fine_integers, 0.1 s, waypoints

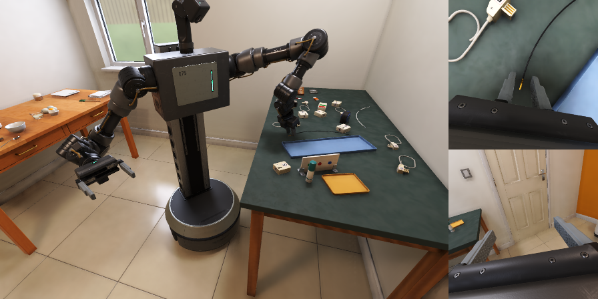R 454 -440 174, 94 34 -7, 34 -94 3, 110. L 333 449 21, -1 42 -91, 100 4 0, 29. Base. Camera 1030 -380 588, -73 41 -55, 51 86 -3
45375,-43977,17355,-21176,-4043,-19856,11000,33269,44917,2063,-19367,-20147,-4353,2853,0,0,0

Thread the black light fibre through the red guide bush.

45401,-44012,17434,-21176,-4044,-19857,11000,33272,44903,3027,-19375,-20149,-4344,2853,-24,0,11
